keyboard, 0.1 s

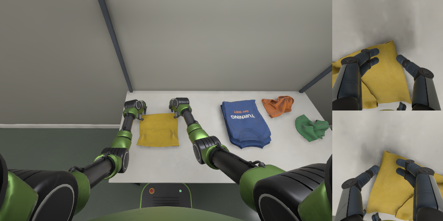R 62 903 548, 0 100 0, 46 0 -89, 37, tips 0 -28 145, 12 27 147, -12 26 147. L -178 903 530, 0 100 0, 37 0 93, 38, tips 0 28 145, 12 -27 147, -12 -27 147. Base. Head 0 57. Camera 1739, 0 84 54, 100 0 0

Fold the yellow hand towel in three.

R> f4 w1 L> f4 s1
